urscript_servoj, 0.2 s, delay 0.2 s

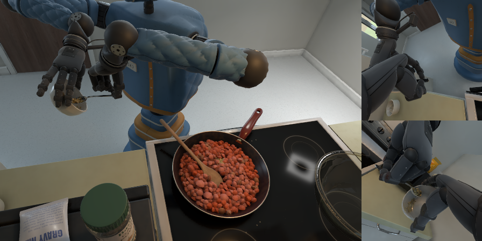R joints 121 22 -91 119 -134 70 -106, 514 53 214, 48 13 -87, 71 53 47, 96, tips 11 -14 120, 29 110 121, 6 107 127, -22 144 97. L joints 131 45 -97 105 -49 73 139, 441 137 209, 11 11 -99, 15 98 13, 0, tips 17 -36 108, 24 -51 109, 6 -44 68, -13 -41 61. Torso joints 296. Camera 772 538 644, -61 -31 -73, -52 85 8
servoj([2.1064, 0.3762, -1.5854, 2.0782, -2.3312, 1.2130, -1.8420]) # right
rq_move(0) # right
set_thumb([0.011, -0.014, 0.120]) # right
set_index([0.029, 0.110, 0.121]) # right
set_middle([0.006, 0.107, 0.127]) # right
set_ring([-0.022, 0.144, 0.097]) # right
servoj([2.2796, 0.7841, -1.6980, 1.8404, -0.8521, 1.2728, 2.4311]) # left
rq_move(255) # left
set_thumb([0.017, -0.036, 0.108]) # left
set_index([0.024, -0.051, 0.109]) # left
set_middle([0.006, -0.044, 0.068]) # left
set_ring([-0.013, -0.041, 0.061]) # left
set_torso([0.296])

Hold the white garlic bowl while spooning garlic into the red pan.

servoj([2.1070, 0.3760, -1.5853, 2.0775, -2.3308, 1.2130, -1.8429]) # right
rq_move(14) # right
set_thumb([0.012, 0.003, 0.125]) # right
set_index([0.028, 0.098, 0.125]) # right
set_middle([0.006, 0.094, 0.128]) # right
servoj([2.3342, 0.9281, -1.6859, 2.0492, -0.9389, 1.2084, 2.4783]) # left
rq_move(254) # left
set_thumb([0.018, -0.040, 0.105]) # left
set_index([0.024, -0.048, 0.107]) # left
